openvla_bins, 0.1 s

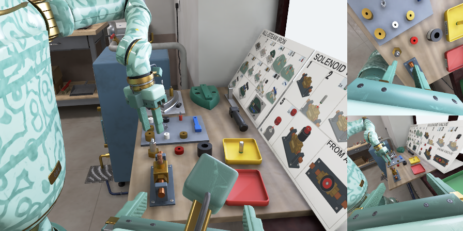R 21 107 297, 18 -9 98, 98 7 -17, 110. L -58 32 741, 19 90 39, 76 12 -64, 42. Camera 465, -5 -89 -45

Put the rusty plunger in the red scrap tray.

128 128 128 128 128 128 255 130 130 118 132 167 134 98
